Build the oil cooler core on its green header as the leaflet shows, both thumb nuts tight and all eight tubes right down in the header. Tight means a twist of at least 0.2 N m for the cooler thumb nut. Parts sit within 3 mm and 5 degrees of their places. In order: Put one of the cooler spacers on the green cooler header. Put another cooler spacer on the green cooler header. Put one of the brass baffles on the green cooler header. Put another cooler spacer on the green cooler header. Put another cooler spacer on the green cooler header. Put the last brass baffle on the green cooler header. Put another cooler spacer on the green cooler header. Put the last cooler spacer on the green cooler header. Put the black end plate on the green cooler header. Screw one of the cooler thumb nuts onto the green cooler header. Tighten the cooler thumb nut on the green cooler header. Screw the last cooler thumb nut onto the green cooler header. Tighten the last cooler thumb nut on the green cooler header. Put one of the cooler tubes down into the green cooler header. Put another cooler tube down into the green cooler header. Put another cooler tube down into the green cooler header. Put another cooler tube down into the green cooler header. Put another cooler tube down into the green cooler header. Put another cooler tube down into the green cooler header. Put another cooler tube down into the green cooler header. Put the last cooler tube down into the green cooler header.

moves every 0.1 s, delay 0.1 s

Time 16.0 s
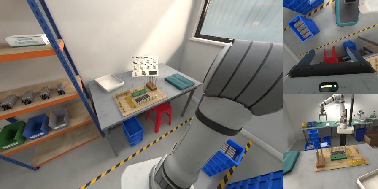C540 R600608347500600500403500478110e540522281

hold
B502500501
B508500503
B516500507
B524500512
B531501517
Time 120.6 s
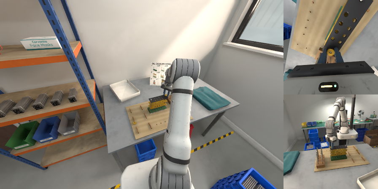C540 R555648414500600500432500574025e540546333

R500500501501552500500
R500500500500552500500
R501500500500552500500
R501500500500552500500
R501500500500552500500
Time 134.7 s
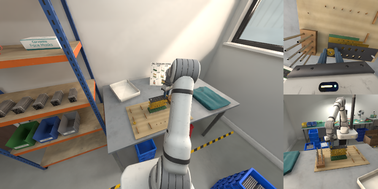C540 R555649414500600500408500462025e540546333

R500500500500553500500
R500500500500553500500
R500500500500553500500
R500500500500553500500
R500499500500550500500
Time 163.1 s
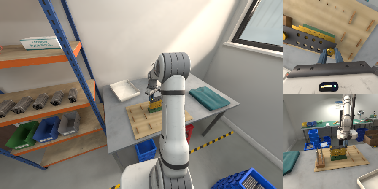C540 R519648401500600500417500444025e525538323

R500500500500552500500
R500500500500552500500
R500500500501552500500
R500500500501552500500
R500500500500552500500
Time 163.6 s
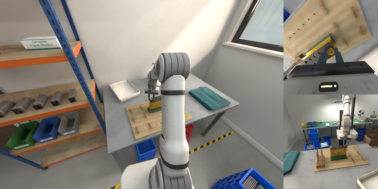C540 R519648401500600500407500537025e525538323

R500500500500552500500
R500500500500552500500
R500500500500552500500
R500500500500552500500
R500500500500552500500
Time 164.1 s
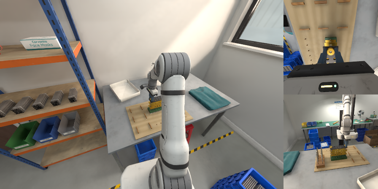C540 R519648401500600500480500598025e525538323

R500500500501552500500
R500500500501552500500
R500500500500552500500
R500500500500551500500
R500500500500545500500
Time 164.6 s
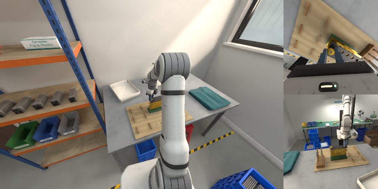C540 R519648401500600500570500571025e525538323

R500500500500535500510
R500500500500520500508
hold
R500500500500501500500
R500500499500498500500
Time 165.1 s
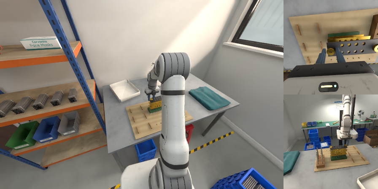C540 R519648401500600500594500535033e525538323

R500500499500486500500
R500499500500471500500
R500499500500459500500
R500500500500452500500
R500500500500449500500
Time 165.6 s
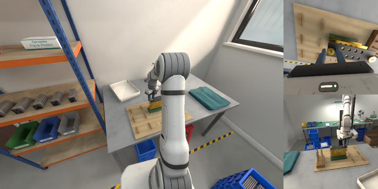C540 R519648401500600500567500575033e525538323

R500500500500448500500
R500500500500448500500
R500500500500448500500
R500500500500448500500
R501499500500448500500
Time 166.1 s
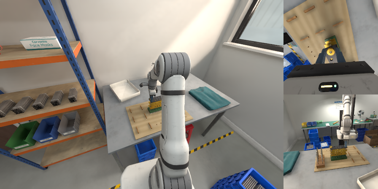C540 R519648401500600500475500597033e525538323

R501499499500448500500
R500500499499448500500
R499500500499448500500
R500500501500448500500
R500500500500448500500
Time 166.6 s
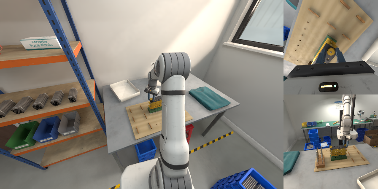C540 R519648401500600500405500533033e525538323

R500500499500448500500
R500500500500448500500
R500499500500448500500
R500499500500448500500
R500500500500448500500
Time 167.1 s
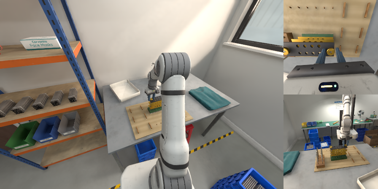C540 R519648401500600500420500439033e525538323

R500500500500448500500
R500500500500448500500
R500499500500449500500
R500500500500449500500
R500500500500448500500
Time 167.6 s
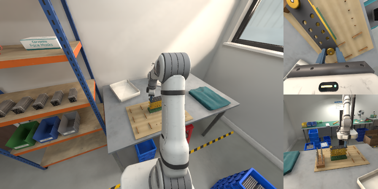C540 R519648401500600500515500401033e525538323

R500500499500448500500
R500499499500448500500
R500499500500449500500
R500500500500455500500
R500500500500465500500
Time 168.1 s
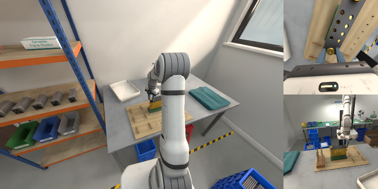C540 R519648401500600500585500448033e525538323

R500500500500480500500
hold
hold
R501500500500500500483
hold
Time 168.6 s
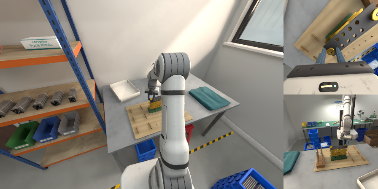C540 R519648401500600500596500471033e525538323

hold
hold
hold
hold
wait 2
R500499499501515500500
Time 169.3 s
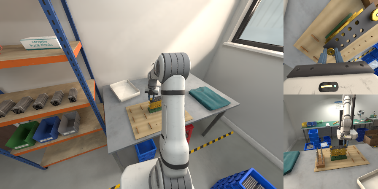C540 R519648401500600500596500471025e525538323

R500499499501530500500
R500499499500541500500
R500499499500548500500
R500499499500552500500
R500499499500552501500
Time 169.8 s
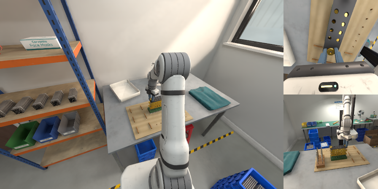C540 R519648401501600500548500412025e525538323

R500499500500552501500
R500499500500552500500
R500499500500552500500
R500499500500552500500
R500499500500552500500
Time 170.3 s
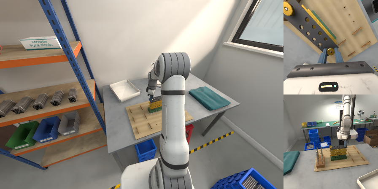C540 R519648401500600500445500416025e525538323

R500499500500552500500
R500499500500552500500
R500499500500552500500
R500499500500552500500
R500499500500552500500
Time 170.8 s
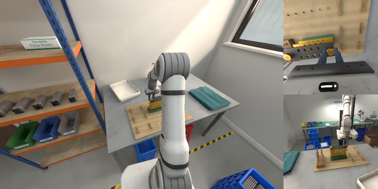C540 R519648401500600500401500489025e525538323

R500499500500552500500
R500499500500552500500
R500499500500552500500
R500499500500552500500
R500499500500552500500
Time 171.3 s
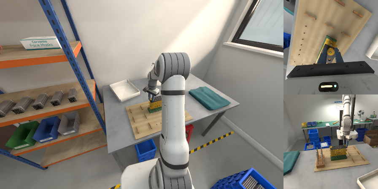C540 R519648401500600500436500577025e525538323

R500499500500552500500
R500499500500552500500
R500499500500552500500
R500499500500552500500
R500499500500552500500
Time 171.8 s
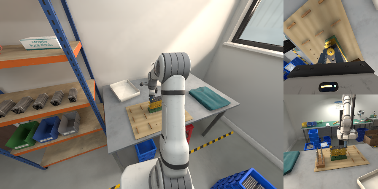C540 R519648401500600500538500593025e525538323

R500499500500552500500
R500500500500551500500
R500499499500544500500
R500499499500535500510
R500499499500520500509
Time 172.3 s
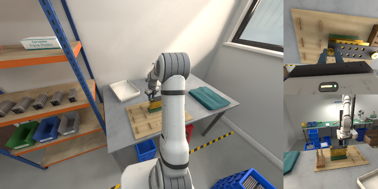C540 R519648401500600500591500541025e525538323

R500499499500507500500
R500500500
R500501500500498500500
R500500500500486500500
R500500500500472500500
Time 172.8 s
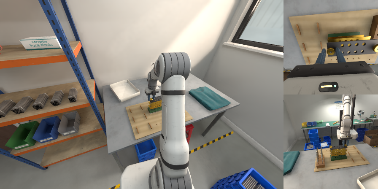C540 R519648401500600500590500543034e525538323

R500500500500460500500
R501500500500452500500
R501499500500449500500
R500499500500448500500
R499500500500448500500
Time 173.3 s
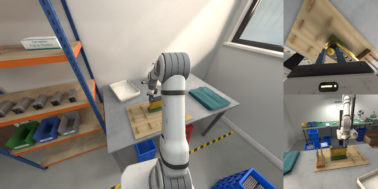C540 R520648401500600500524500597034e525538323

R500500500500448500500
R500500499500449500500
R500500499500449500500
R500500500500448500500
R500500500500448500500
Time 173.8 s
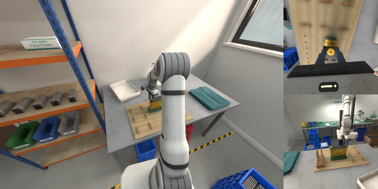C540 R519648401500600500433499574034e525538323

R500499500500449500500
R500499500500449499500
R500500500500448499500
R500500500500448500500
R500500500500448500500
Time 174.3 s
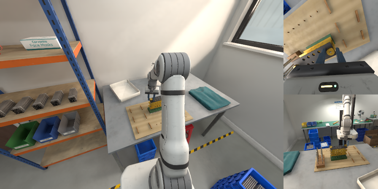C540 R519648401500600500403500477034e525538323

R500499500500449500500
R500500500500449500500
R501500500500448500500
R501500499500448500500
R500499499500449500500
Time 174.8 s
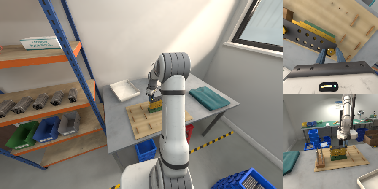C540 R520648401500600500456500410034e525538323

R500499500500449499500
R500500500500448499500
R499500500500448500500
R500500500500448500500
R500500500500449500500
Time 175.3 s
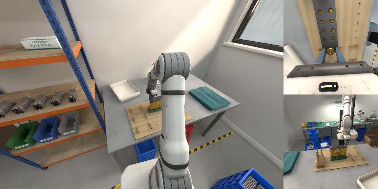C540 R519648401500600500550500413034e525538323

R500500500500450500500
R500500500500456500500
R500499500500465500500
R500499500500480500500
R500500500500493500500
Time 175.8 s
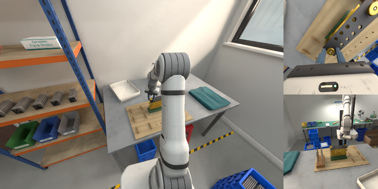C540 R519648401500600500594500466034e525538323

hold
R500500500500500500467
hold
hold
hold
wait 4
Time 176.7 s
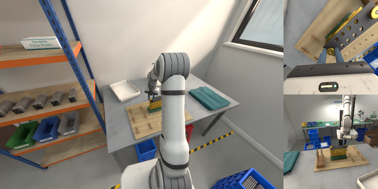C540 R519648401500600500595500468025e525538323

hold
hold
R500500500500515500500
R500500500500530500500
R500500500500542500500
R500500500500549500500
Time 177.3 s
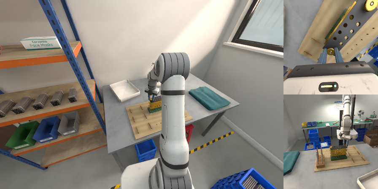C540 R519648401500600500581500441025e525538323

R500500500500552500500
R500500500500552500500
R500500500500552500500
R500500500500553500500
R500500500500553500500
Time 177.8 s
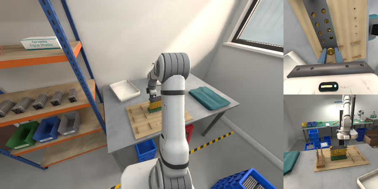C540 R519648401500600500486500401025e525538323

R500500500500552500500
R500500500500552500500
R500500500500553500500
R500500500500553500500
R500500500500553500500
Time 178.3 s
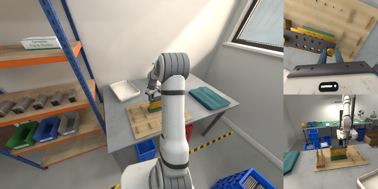C540 R519648401500600500414500449025e525538323

R500500500500553500500
R500500500500552500500
R500500500500552500500
R500500500500551499500
R500500499500539500500
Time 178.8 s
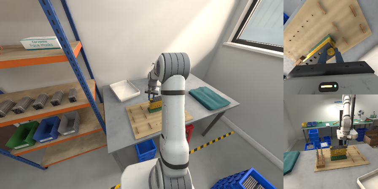C540 R519648401500600500410500543025e525538323

R500499499500525500500
R500499500500519500500
R500500500500497500500
hold
hold
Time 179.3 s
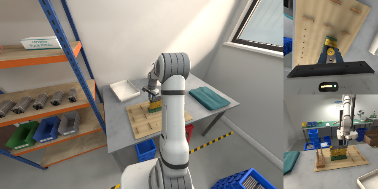C540 R519648401500600500425500566025e525538323

hold
hold
R500500500500513500500
R500500500500528500500
R500500500500540500500
R500500500500546500500
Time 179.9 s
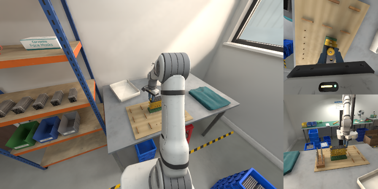C540 R519648401500600500444500583025e525538323

R500500500500543500500
R500500500500535500500
R500500500501520500500
hold
R500499499500502500500
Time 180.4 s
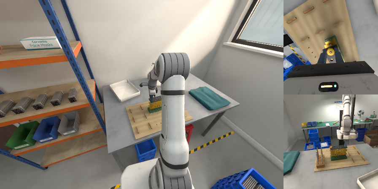C540 R519648401500600500500500600025e525538323

hold
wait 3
R500499500500500500515
hold
hold
hold
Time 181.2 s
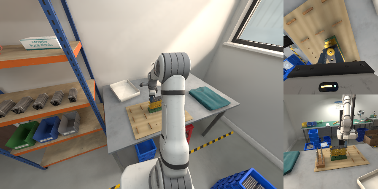C540 R519648401500600500500500600033e525538323

hold
hold
R500497499
R500490499
R504484501500494500500
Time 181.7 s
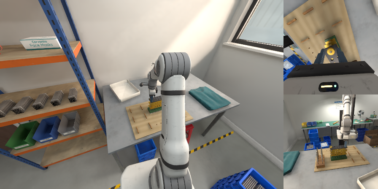C540 R519646401500600500500500600040e525537322

R511482503500484500500
R519485505500473500479
R526490507500464500500
R530494509500458500500
R530497508499456500500
